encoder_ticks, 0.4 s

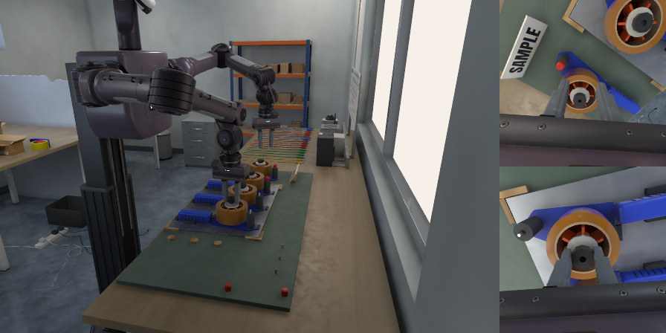R joints 91 24 -109 107 -72 -4 88, 404 -63 98, 0 0 -100, -99 12 0, 28. L joints 123 63 -133 109 -73 10 -109, 441 338 177, 0 -1 -100, -88 -48 1, 36. Torso joints 791. Base. Camera 698 -1018 551, -22 92 -32, 97 23 -1
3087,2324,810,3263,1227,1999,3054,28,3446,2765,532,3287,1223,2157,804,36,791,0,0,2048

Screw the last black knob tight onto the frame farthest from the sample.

3086,2323,807,3262,1229,1999,3639,0,3447,2764,532,3287,1223,2157,804,36,791,0,0,2048
